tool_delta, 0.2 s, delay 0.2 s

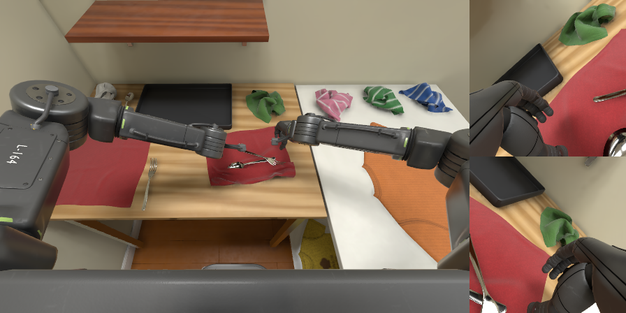R 158 567 428, -3 100 2, -11 -3 99, 40, tips 12 13 105, 18 65 105, 3 65 105, -11 66 102, -23 68 92. L -49 568 398, 3 100 4, 8 3 -100, 40, tips 12 -13 104, 18 -66 105, 3 -65 105, -10 -66 102, -23 -68 92. Base. Head 0 57. Camera 1503, 0 84 54, 100 0 0

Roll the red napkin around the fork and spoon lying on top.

R490537496499498494500t500500500i500501500m500500500r500500500l500500500 L481462495500497490500t500500500i500500500m500500500r500500500l500500500 B500500500
